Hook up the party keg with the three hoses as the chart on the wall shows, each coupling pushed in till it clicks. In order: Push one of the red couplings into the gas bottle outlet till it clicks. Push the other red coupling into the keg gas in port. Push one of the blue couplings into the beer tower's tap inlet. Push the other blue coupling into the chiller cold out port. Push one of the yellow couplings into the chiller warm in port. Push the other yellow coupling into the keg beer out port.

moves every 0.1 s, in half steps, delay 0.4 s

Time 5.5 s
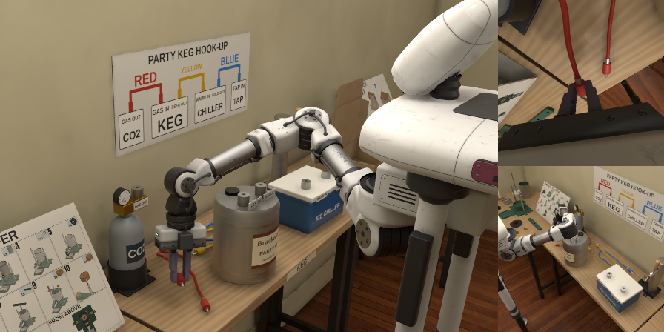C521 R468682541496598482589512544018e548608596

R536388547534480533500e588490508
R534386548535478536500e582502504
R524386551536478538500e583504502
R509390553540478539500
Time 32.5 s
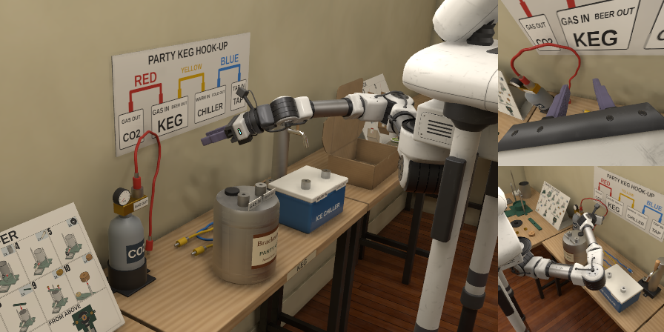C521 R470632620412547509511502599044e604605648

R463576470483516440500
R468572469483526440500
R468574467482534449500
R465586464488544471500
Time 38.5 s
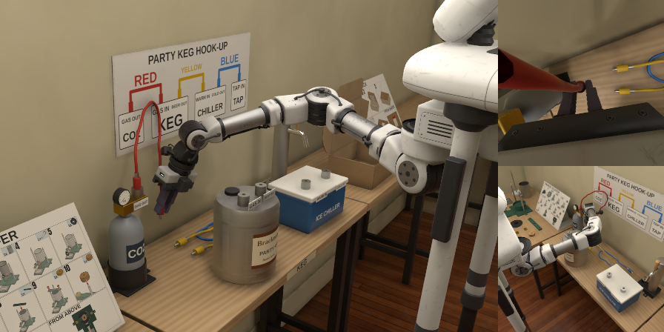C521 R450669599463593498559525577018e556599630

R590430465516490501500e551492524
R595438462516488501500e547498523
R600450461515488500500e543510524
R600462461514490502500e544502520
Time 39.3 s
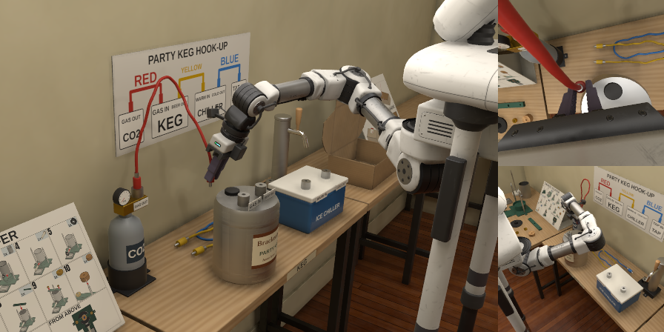C521 R486640584461591511547509588018e576589638

R530510490e504516507
R514506494504498501500e501504502
hold
hold
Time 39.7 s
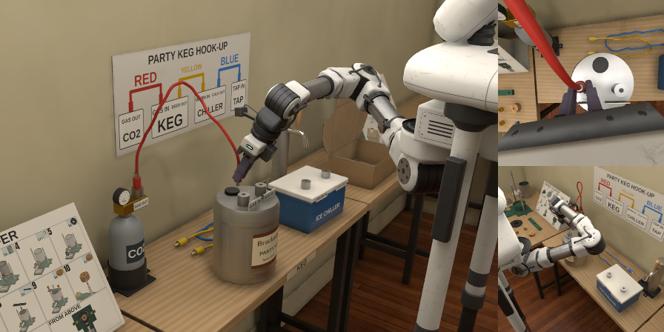C521 R500638579459590517541501591018e581589640

hold
hold
hold
R500508500
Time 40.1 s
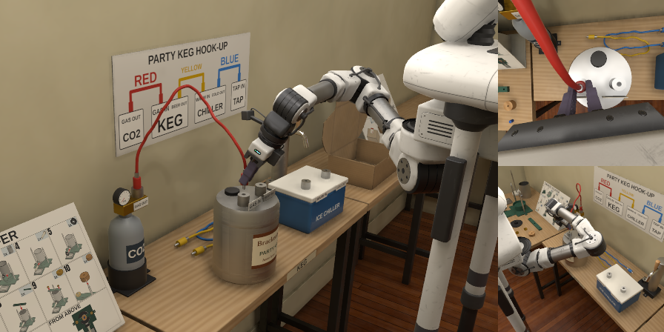C521 R502639578459589518541500591018e581590640

R500516500
R500522500
R500522500
R500524500
R500524500
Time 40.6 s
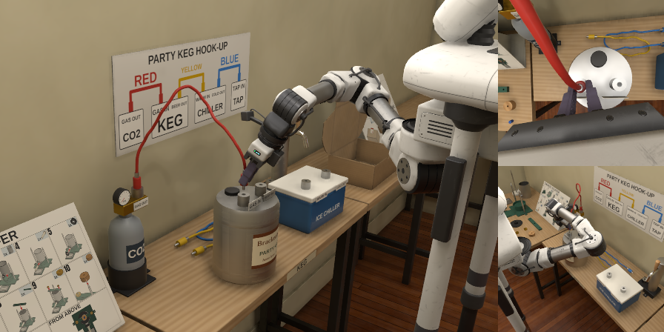C521 R502641578458589518541500591018e580590640

R498526501
R498528501
R498524501
hold
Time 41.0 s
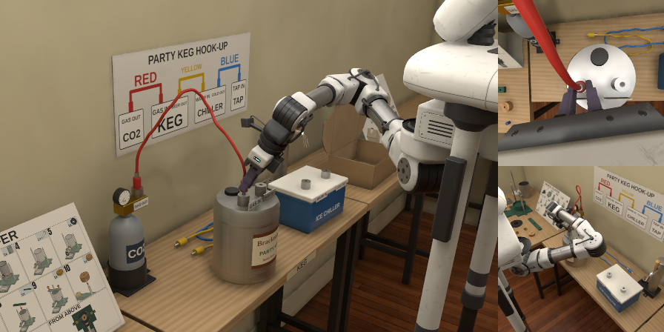C521 R502644578458589519541500591018e580592640

hold
hold
hold
R498528501
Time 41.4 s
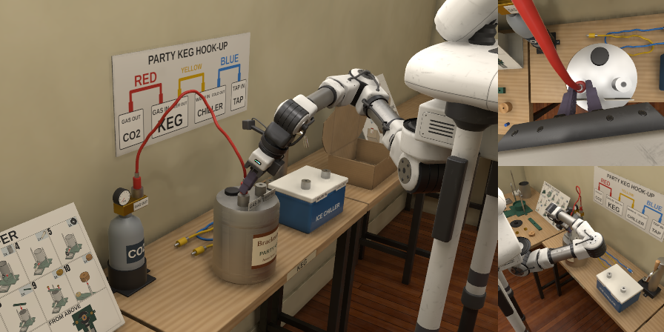C521 R502645578457588519541500591018e580592640

R500534500
R500540500
R499544502
hold
R498544501
hold
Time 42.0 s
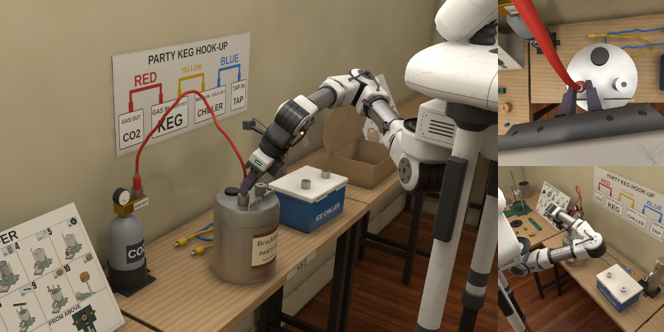C521 R502645578456588519541500591018e580592641

R500536500
R500524500
R500512500
R500504500
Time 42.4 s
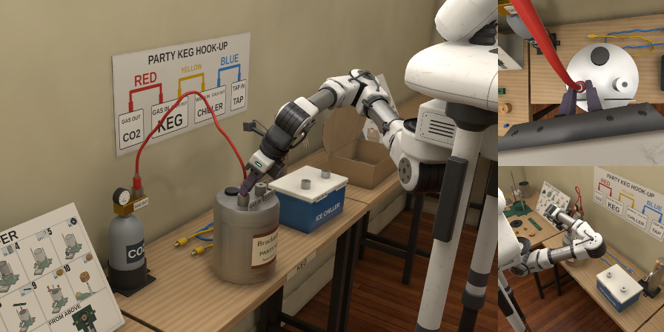C521 R502646578456588519541500591018e580593641

R500498500
hold
hold
hold
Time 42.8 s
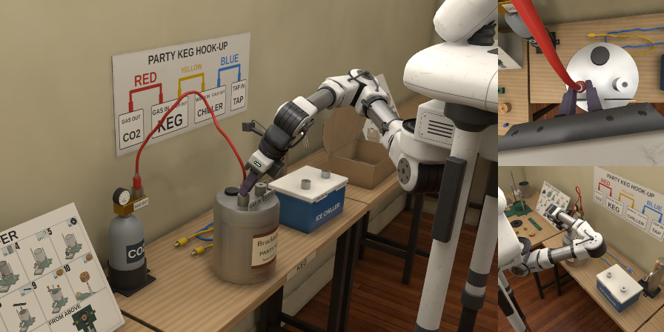C521 R502646578458589519541500591018e580592640

R500498500500500500526
hold
hold
hold
hold
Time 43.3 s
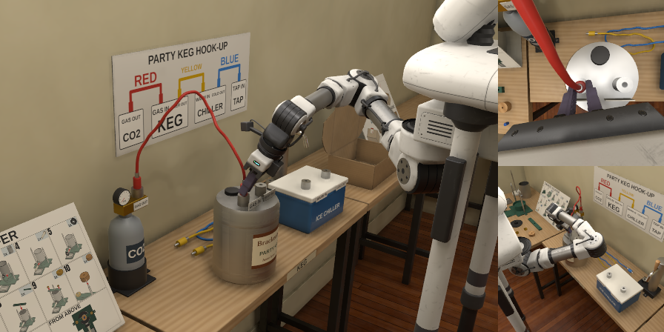C521 R502646578459589518541500591018e580592640

R500500500
R514496494498508499500
R540486485495522496500
R561476485493540496500
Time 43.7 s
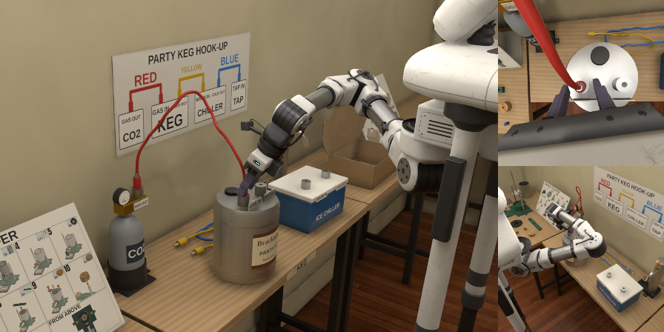C521 R502646578459589518541500591044e580592640

R570468498490554497500
R563468521489562501500
R545470543490564505500
R528478559493566510500e544486505
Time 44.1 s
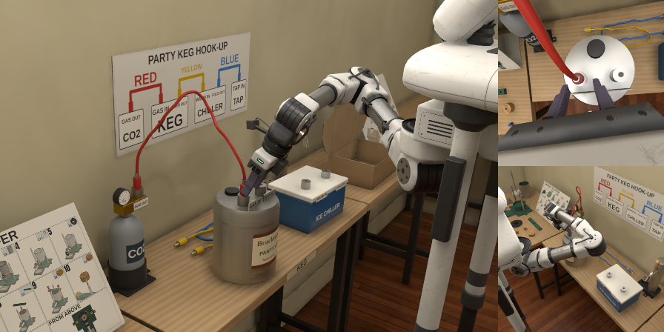C521 R509643576463590521553502585044e580588639

R513484569495564515500
R503490574496564520500
R499496577497562524500
R499500579498562527500
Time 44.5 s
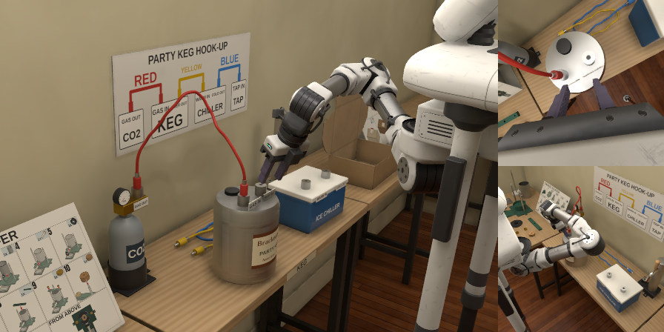C521 R519637583471591530584510553044e588583639

R499504579499560529500
R497506579501558532500
R498508577500558534500
R496510574502558534500
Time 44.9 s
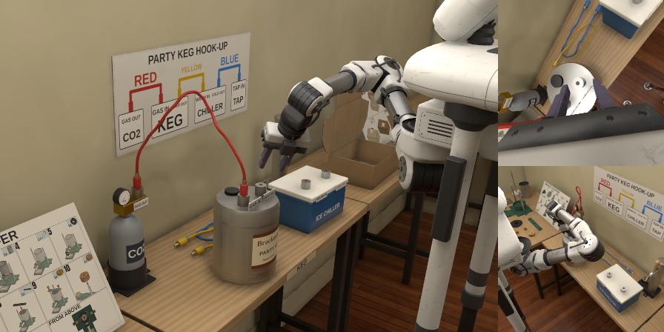C521 R519636599472587540596525512044e598582641

R494514574504558535500e511514505
R493516571504556535500
R489520570504556535500
R488520567506556535500
